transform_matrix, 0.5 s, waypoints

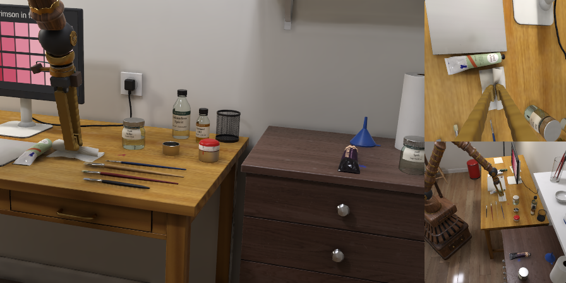R 580 621 43, 16 17 -97, 66 72 24, 2. Camera 124 -919 490, 50 82 -26, 86 -51 5
matrix: -0.736 0.657 0.164 0.580 0.677 0.715 0.171 0.621 -0.005 0.237 -0.971 0.043; gripper: 0.002

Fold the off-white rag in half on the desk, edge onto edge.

matrix: -0.736 0.655 0.175 0.576 0.677 0.710 0.191 0.615 0.001 0.259 -0.966 0.032; gripper: 0.004
